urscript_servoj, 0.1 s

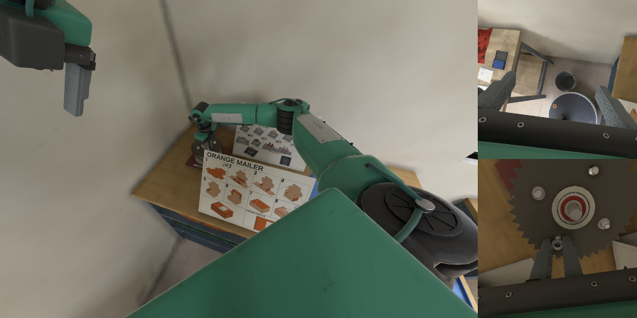R joints 77 28 -91 67 -98 79 9, 718 -199 124, 0 0 -100, 52 -86 0, 15. L joints 151 15 -105 106 134 -115 -66, 379 100 618, 10 59 -80, 64 -66 -40, 110. Torso joints 807. Base. Head -30 49. Camera 124 -40 715, 57 -33 -75, -50 -87 0
servoj([1.3525, 0.4839, -1.5949, 1.1761, -1.7102, 1.3802, 0.1638]) # right
rq_move(221) # right
servoj([2.6338, 0.2673, -1.8366, 1.8585, 2.3305, -2.0109, -1.1483]) # left
rq_move(0) # left
set_torso([0.807])
set_base([0.000, 0.000, 0.0000])
set_head([-0.5204, 0.8506])

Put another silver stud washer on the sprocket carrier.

servoj([1.3483, 0.4832, -1.5960, 1.1724, -1.7119, 1.3762, 0.1617]) # right
rq_move(233) # right
set_base([0.000, 0.000, -0.0002])
set_head([-0.5183, 0.8510])
